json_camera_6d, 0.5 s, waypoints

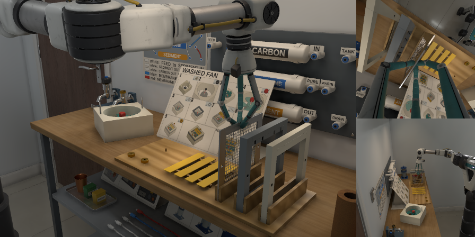R 163 14 910, 8 91 41, -72 -23 66, 0, tips 0 -8 198, 4 3 199, -3 3 199. Base. Camera 513, -1 -95 -32
{"arm": {"position": [0.163, 0.014, 0.910], "rotation": [-0.689, 0.349, -0.635, -0.720, -0.230, 0.655], "gripper": 0.000, "thumb": [0.000, -0.008, 0.198], "index": [0.004, 0.003, 0.199], "middle": [-0.003, 0.003, 0.199]}, "base": [0.000, 0.000, 0.000]}

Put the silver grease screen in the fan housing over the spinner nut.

{"arm": {"position": [0.159, -0.037, 0.896], "rotation": [-0.669, 0.358, -0.652, -0.738, -0.209, 0.642], "gripper": 0.046, "thumb": [0.000, 0.019, 0.186], "index": [-0.031, -0.018, 0.178], "middle": [0.029, -0.017, 0.179]}, "base": [0.000, 0.000, 0.000]}
